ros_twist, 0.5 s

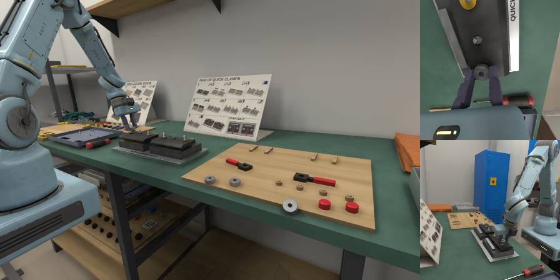R 471 147 89, 1 -28 -96, -100 -4 0, 27. Base. Camera -61 -630 267, 79 55 -28, 56 -83 -6

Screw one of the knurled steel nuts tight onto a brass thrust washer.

twist: {linear: {x: 0.005, y: 0.010, z: -0.013}, angular: {x: 0.00, y: 0.00, z: -0.74}}
gripper: {position: 0.021}
cmd_vel: {linear: {x: 0.000, y: 0.000}, angular: {z: 0.000}}
